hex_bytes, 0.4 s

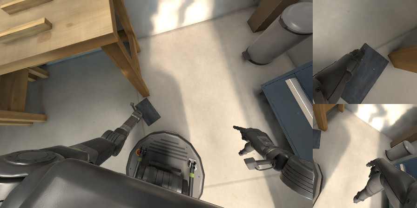R 313 548 -52, -5 98 -18, 5 19 98, 72, tips 15 -12 123, 15 106 124, 6 44 75, -10 40 66, -22 38 60. L -223 944 179, 54 69 48, 77 -64 4, 30, tips 56 -104 75, 27 -143 97, 4 -154 101, -18 -143 99, -39 -123 85. Base. Head 15 50. Camera 1011, -12 97 23, 99 12 0

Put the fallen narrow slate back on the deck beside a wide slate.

8008008008008008004198008008008008008008008008008008008008008008007F782B81A7F57DC82EBA180080080080080080080980F8078057DE7DC800800800800800800800800
